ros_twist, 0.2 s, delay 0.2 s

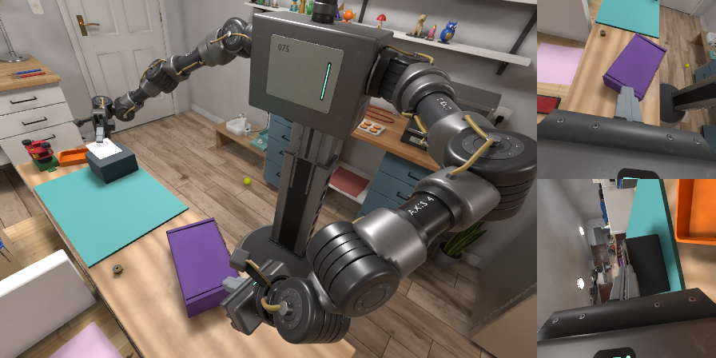R 446 -601 972, 58 79 -18, -2 -21 -98, 0. L 623 153 1046, -13 -72 -68, -99 17 0, 0. Base. Camera 816 311 1510, -68 -37 -63, -54 83 9

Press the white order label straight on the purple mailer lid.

right_twist: {linear: {x: -0.002, y: 0.008, z: 0.049}, angular: {x: 0.00, y: 0.00, z: 0.00}}
right_gripper: {position: 0.000}
left_twist: {linear: {x: 0.000, y: 0.000, z: 0.000}, angular: {x: 0.00, y: 0.00, z: 0.00}}
left_gripper: {position: 0.000}
cmd_vel: {linear: {x: 0.000, y: 0.000}, angular: {z: 0.00}}
